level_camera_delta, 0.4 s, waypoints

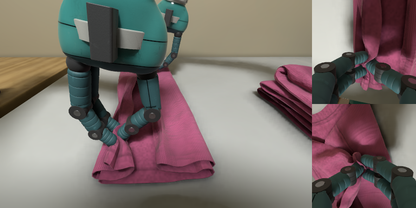R 11 119 392, -21 97 7, 95 22 -23, 0, tips 0 -8 146, 12 3 147, -12 4 147. L -54 127 124, -18 98 -4, 98 18 0, 0, tips 0 11 144, 12 -2 146, -12 -2 146. Base. Head 0 34. Camera 160, 0 56 83, 100 0 0

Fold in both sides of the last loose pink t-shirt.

R519502505498503500501t500516493i500487494m500489495 L502502500t500473484i500521487m500523487 B501500500 E500498
